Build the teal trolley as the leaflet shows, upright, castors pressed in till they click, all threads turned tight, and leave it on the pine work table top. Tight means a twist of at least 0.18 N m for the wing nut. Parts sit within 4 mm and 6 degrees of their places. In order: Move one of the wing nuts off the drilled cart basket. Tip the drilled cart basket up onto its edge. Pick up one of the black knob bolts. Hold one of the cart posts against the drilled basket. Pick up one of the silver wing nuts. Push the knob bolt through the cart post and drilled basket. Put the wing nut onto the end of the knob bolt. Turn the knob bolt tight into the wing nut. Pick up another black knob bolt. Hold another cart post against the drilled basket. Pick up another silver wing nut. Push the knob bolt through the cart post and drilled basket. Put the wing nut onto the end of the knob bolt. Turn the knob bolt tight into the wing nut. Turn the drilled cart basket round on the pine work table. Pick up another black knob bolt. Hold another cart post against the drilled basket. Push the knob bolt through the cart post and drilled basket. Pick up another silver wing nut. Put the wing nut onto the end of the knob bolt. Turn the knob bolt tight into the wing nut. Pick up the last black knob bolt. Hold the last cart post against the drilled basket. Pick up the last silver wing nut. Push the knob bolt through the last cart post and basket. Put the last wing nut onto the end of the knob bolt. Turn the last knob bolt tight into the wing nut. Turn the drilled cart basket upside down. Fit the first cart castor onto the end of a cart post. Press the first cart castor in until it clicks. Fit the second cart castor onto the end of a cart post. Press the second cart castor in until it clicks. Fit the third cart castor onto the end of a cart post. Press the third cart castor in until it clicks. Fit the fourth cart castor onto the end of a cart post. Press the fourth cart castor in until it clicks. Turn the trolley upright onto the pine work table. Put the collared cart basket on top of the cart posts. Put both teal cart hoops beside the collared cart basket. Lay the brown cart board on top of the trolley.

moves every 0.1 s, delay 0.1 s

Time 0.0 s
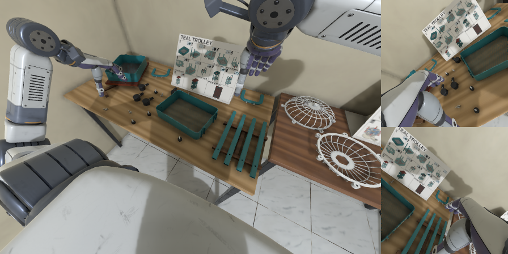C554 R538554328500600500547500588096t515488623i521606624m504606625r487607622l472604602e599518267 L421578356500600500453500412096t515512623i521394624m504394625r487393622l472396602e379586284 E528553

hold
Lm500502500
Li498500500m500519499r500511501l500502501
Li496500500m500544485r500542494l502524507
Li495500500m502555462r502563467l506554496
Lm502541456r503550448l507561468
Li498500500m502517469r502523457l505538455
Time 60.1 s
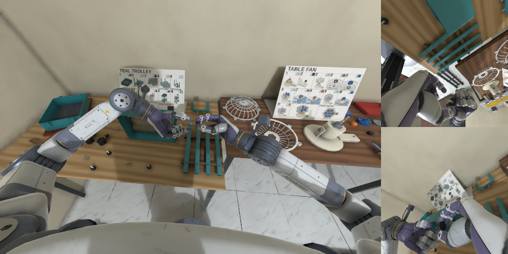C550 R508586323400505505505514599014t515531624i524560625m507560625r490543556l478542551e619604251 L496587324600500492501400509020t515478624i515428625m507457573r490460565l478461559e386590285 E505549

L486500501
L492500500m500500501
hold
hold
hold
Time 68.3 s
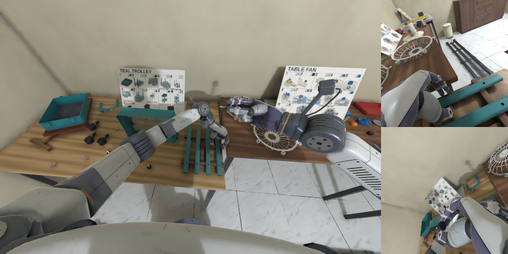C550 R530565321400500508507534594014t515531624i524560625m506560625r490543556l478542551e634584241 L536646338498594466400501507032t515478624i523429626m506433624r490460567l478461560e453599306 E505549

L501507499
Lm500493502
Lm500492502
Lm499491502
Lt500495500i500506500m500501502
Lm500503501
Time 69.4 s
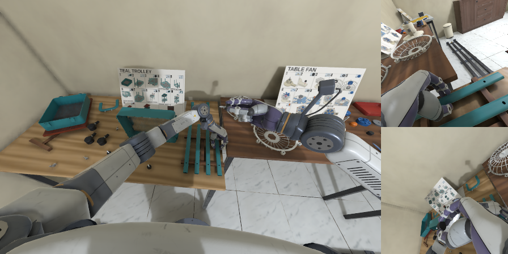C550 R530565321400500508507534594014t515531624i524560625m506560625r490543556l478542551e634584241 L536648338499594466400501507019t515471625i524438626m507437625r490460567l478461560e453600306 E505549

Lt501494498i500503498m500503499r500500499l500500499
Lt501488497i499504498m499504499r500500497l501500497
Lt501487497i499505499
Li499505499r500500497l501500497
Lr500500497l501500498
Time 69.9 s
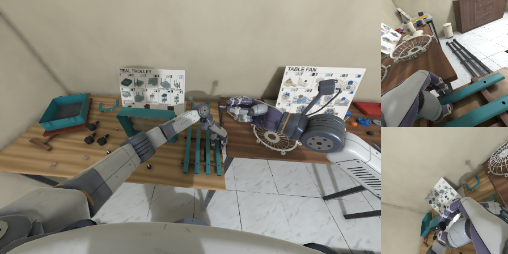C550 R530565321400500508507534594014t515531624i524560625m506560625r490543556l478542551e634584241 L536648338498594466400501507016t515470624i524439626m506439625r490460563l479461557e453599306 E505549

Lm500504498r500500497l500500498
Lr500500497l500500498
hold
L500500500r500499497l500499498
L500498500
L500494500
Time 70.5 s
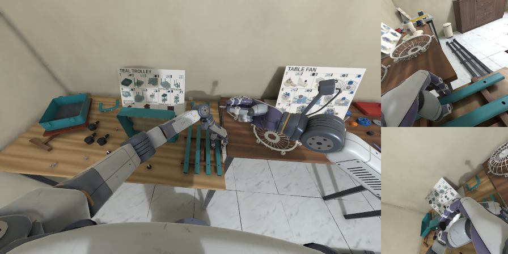C550 R530565321400500508507534594014t515531624i524560625m506560625r490543556l478542551e634584241 L536648338498594466400501507016t515470624i524439626m506439625r490460559l479460553e453599306 E505549

L500486500i499506498r500499498l500499498
L500479500
L500472500
L501464500i500502499m500506497r499499499
L500457500m500507497
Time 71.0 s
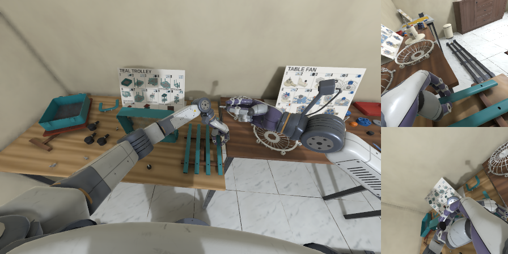C550 R530565321400500508507534594014t515531624i524560625m506560625r490543556l478542551e634584241 L536637338498594466400500507013t516468624i523443624m506437625r490459557l478459551e451597308 E505549

L500452501
L500448501
L500447499
L500446499
L500448500
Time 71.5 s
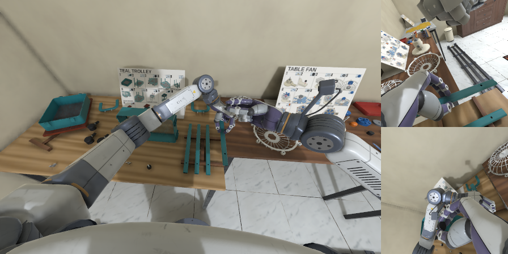C550 R530565321400500508507534594014t515531624i524560625m506560625r490543556l478542551e634584241 L536610338498594466400500507013t516468624i523442624m506438625r490458556l478459551e449586313 E505549

L500451500t499491497r500499500e506477508
L500456500e507480506
L500469500
L500480500
L500491500
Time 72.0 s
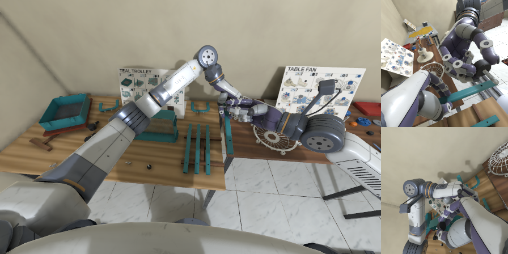C550 R530565321400500508507534594014t515531624i524560625m506560625r490543556l478542551e634584241 L536588338498594466400500507013t516468624i523442624m506437625r490457556l478459551e451575317 E505549

hold
hold
B500501500
B500508500
B500522500
B500537500
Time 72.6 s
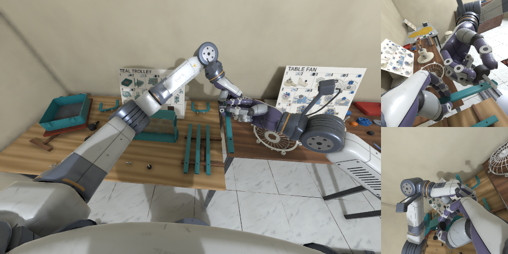C550 R530565321400500508507534594014t515531624i524560625m506560625r490543556l478542551e633584241 L536587338498594466400500507013t516468624i523442624m506437625r490457556l478459551e450574317 E505549

B500549501
Lt498491498i500501501m500508497 B500555501
L499499500 B500556501
B500552500
Rt501509498i498493498 B500545500
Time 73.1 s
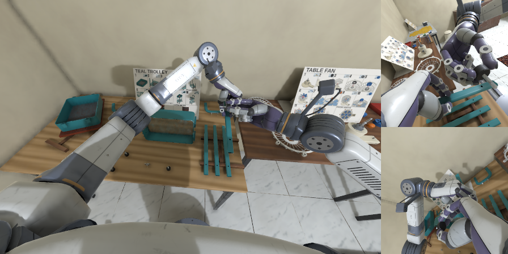C550 R530565321400500508507534594014t515531624i524560625m506560625r490543556l478542551e635584241 L537587338498594466400501507013t515468624i524443625m507437625r490457556l478459551e452574317 E505549

B500532500
B500516500
hold
hold
hold
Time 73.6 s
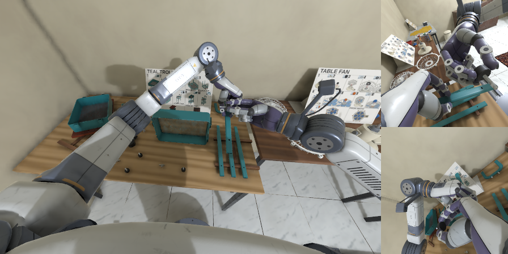C550 R530565321400500508507534594014t515531624i523560625m506560625r490543556l478542551e634584241 L536587338498594466400501507013t514468624i524443625m507437625r490457556l478459551e452574317 E505549

hold
hold
hold
hold
Lt500490497i500500499m499509496
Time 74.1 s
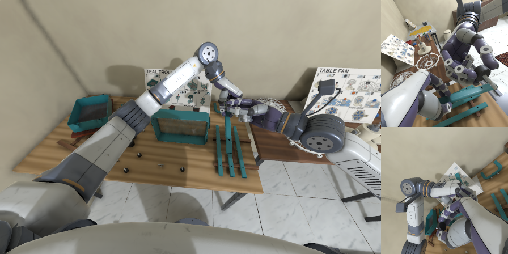C550 R530565321400500508507534594014t515531624i523560625m506560625r490543556l478542551e634584241 L536587338498594466400500507013t514468624i524443625m507437625r490457556l478459551e451574317 E505549

hold
hold
L498497500502501499500
L497493501505502499500
L494487502509503498500
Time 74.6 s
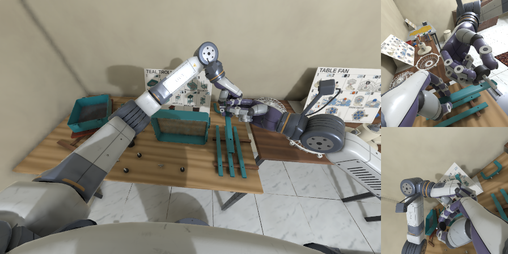C550 R530565321400500508507534594014t515531624i523560625m506560625r490543556l478542551e634584241 L536586338498594467400501508013t515468624i524442624m506438625r490457556l478459551e451574317 E505549

L491483503512504497500
L488479503514504496500
L487477503516505496500
L487478504516506497500
L487478504516506497500
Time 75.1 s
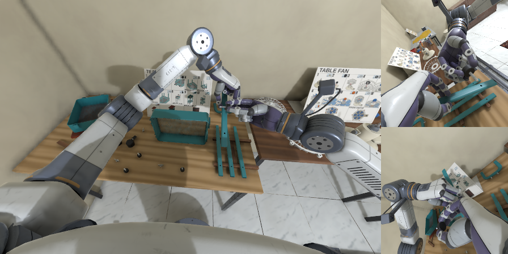C550 R530565321400500508507534594014t515531624i523560625m506560625r490543556l478542551e634584241 L531576340503600493402504517013t515468624i524442624m506438625r490457556l478459551e443568319 E505549

L488479503517506497500
L487480503517506497500
L487481502516505498500
L487482502516505499500
L486484502516506499500
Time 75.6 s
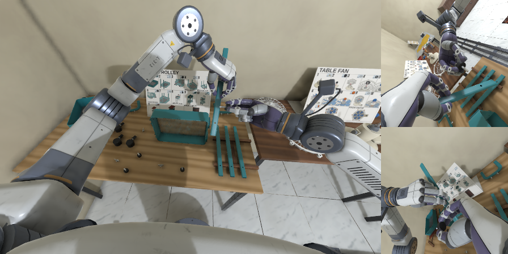C550 R530565321400500508507534594014t515531624i523560625m506560625r490543556l478542551e634584241 L525566343508598521404502528013t515468624i524442624m506438625r490457556l478459551e436564319 E505549

L486486501516507499500
L486487501516506500500
L486487500516506500500
L486489499516507500500
L485491498516508501500
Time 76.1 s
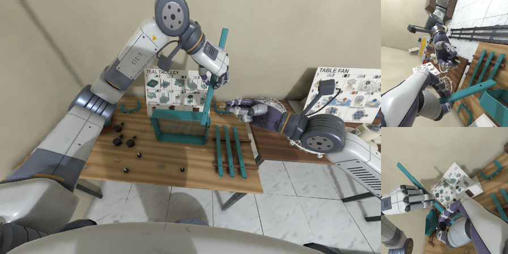C550 R530565321400500508507534594014t515531624i523560625m506560625r490543556l478542551e634584241 L517558345513587548408493538013t515468624i524442624m506438625r490457556l478459551e428562318 E505549

L485493497515508502500
L485494497515508502500
L486496496515508502500
L486497495515509502500
L485498494515509503500
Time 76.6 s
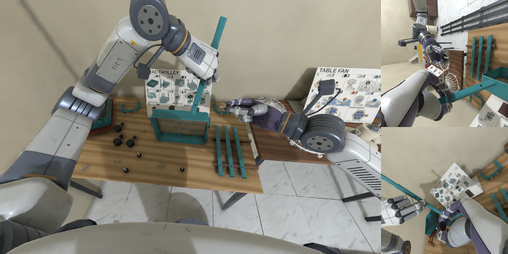C550 R530565321400500508507534594014t515531624i523560625m506560625r490543556l478542551e634584241 L509553344520569569415477547013t515468624i524442624m506438625r490457556l478459551e418562316 E505549

L485500493514509504500
L486501491514510504500
Rt500510497i499494498 L487501490514510504500
L487501490513511505500
L487502489512511505500
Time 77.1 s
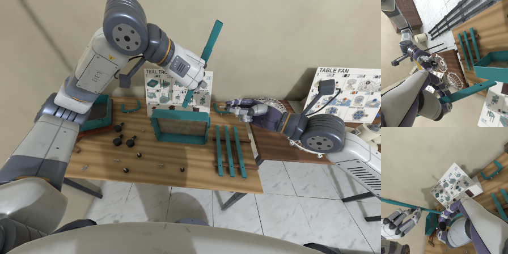C550 R530565321400500508507534594014t515531624i523560625m506560625r490543556l478542551e634584241 L501552340531548582428456553013t515468624i524442624m506438625r490457556l478459551e406564311 E505549

L489502489511511506500
L490501488511511506500
L491501487511512506500
L492501488510511506500
L496501493506507504500
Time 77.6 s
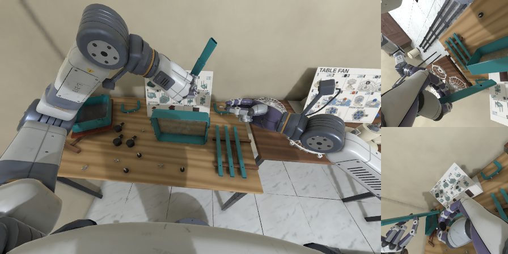C550 R530565321400500508507534594014t514531624i523560625m506560625r490543556l478542551e634584241 L496552334543535583443439555013t515468624i524442624m506438625r490457556l478459551e400565307 E505549

L499501498
hold
hold
L498500494504505504500
L496500488508510507500
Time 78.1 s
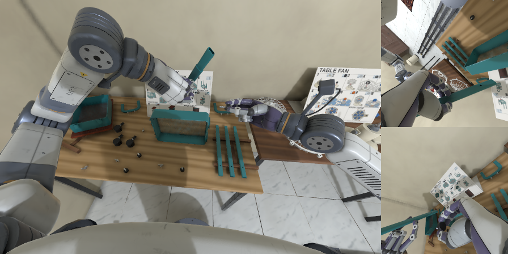C550 R530565321400500508507534594014t514531624i523560625m506560625r490543556l478542551e634584241 L495553332547532582449434555013t515468624i524442624m506438625r490457556l478459551e398566306 E505549

L496500486509512508500
L497500486508513508500
L500500488508512509500
L502500489508512509500
L505501488507512510500
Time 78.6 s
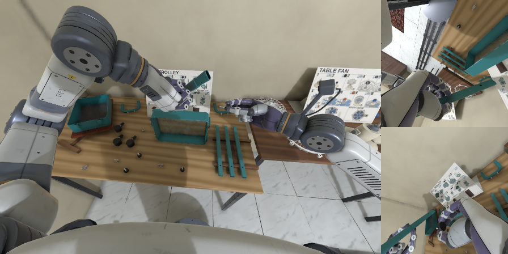C550 R530565321400500508507534594014t514531624i523560625m506560625r490543556l478542551e634584241 L495553324561528574475418551013t515468624i524442624m506438625r490457556l478459551e397562305 E505549

L506503489507512510500
L509505491508512511500
L510507492508512511500
L512509494507511511500
L514512495507510512500
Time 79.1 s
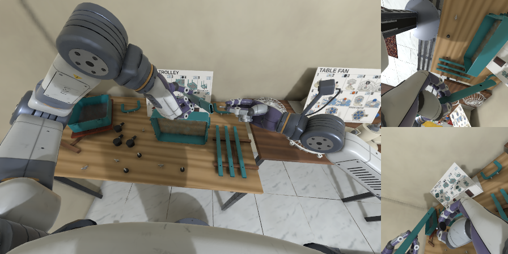C550 R530565321400500508507534594014t514531624i523560625m506560625r490543556l478542551e634584241 L499555319570530564500410543013t515468624i524442624m506438625r490457556l478459551e401559309 E505549

L516516497508510512500
L517520498508510512500
L518524500508509513500
Rt502510497 L519527501508509513500
L520530502508508513500
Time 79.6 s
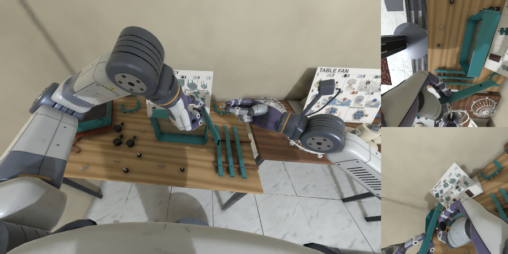C550 R530565321400500508507534594014t514531624i523560625m506560625r490543556l478542551e634584241 L509567317574539555531408525013t515468624i524442624m506438625r490457556l478459551e415558315 E505549

L520533503508508513500
L520535505508507514500
L520538505508507514500
L521540505508507514500
L520541505507507514500
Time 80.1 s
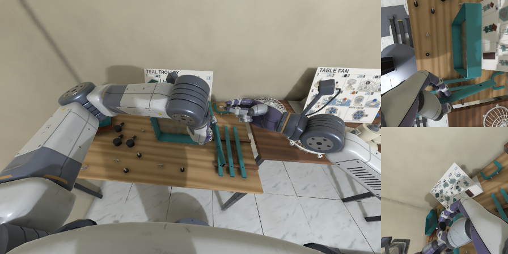C550 R530565321400500508507534594014t515531624i523560625m506560625r490543556l478542551e634584241 L520587320570550551556417505013t515468624i524442624m506438625r490457556l478459551e430560319 E505549

L518541506506507513500
L514538505505506512500
L507533504504504509500
L499526503502502506500
L493520502501501503500
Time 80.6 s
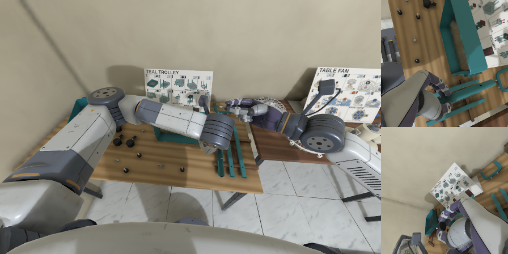C550 R530565321400500508507534594014t515531624i523560625m506560625r490543556l478542551e634584241 L527606322564559550571430491013t515468624i524442624m506438625r490457556l478459551e440564320 E505549

L490514501
L491509500
L494506500
hold
Lt498491497
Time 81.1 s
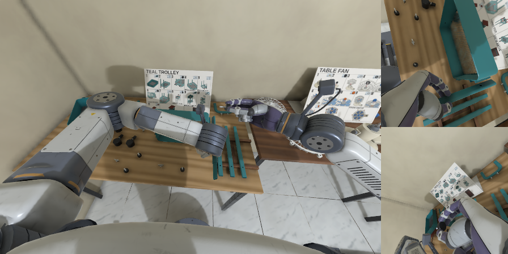C550 R530565321400500508507534594014t515531624i523560625m506560625r490543556l478542551e634584241 L523614323563560550573432489013t515468624i524442624m506438625r490457556l478459551e437567319 E505549

hold
hold
R501505503499500500500
R504512507497500500500
R507523512494500500500
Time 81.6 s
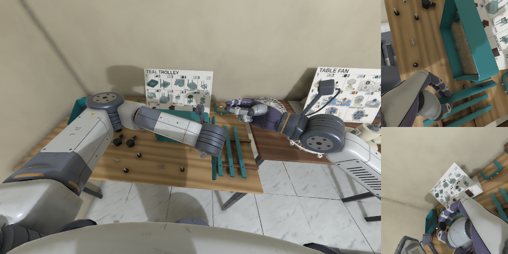C550 R531566322400500508507535593014t515531624i523560625m506560625r490543556l478542551e634585241 L523614323563560550573432489013t514468624i524442624m506438625r490457556l478459551e437567319 E505549

R510533517492501501500
R511540521490501501500
R512543523489500500500
R513544523489500500500
R514545523489501501500
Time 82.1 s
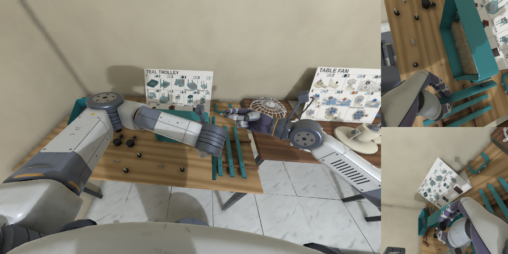C550 R536584331400500508507549587014t515531624i523560625m506560625r490543556l478542551e632589241 L523613323563560550573432489013t514468624i524442624m506438625r490457556l478459551e437567319 E505549

R514546524489501501500
R513544524489501500500
R512540522490501500500
R511535519491501500500
R508526513493501500500
